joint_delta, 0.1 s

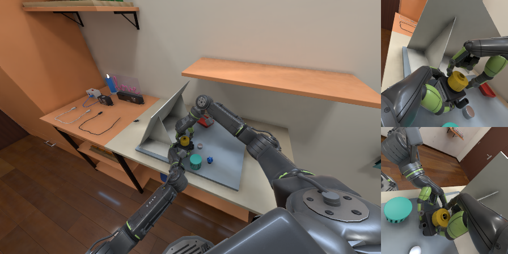R joints 51 36 -38 79 85 -86 -57, 522 -198 106, 0 0 -100, 12 99 0, 25, tips 16 19 124, 15 73 125, 7 45 63, -10 41 57, -22 42 52. L joints 27 -4 -65 81 -36 -53 140, 508 -186 56, 48 -77 -42, -85 -53 1, 60, tips 15 -11 124, 24 -87 125, 6 -86 126, -10 -43 56, -22 -42 51. Torso joints 431. Base. Head -25 42. Camera 98 -38 607, 67 -31 -67, -42 -91 0

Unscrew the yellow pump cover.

R576438455359547368248485t501524494i503476494m500500500r500500500l501499500 L500500500502501499499485t505454486i498526497m499524495r500501500l500500500 B500500500
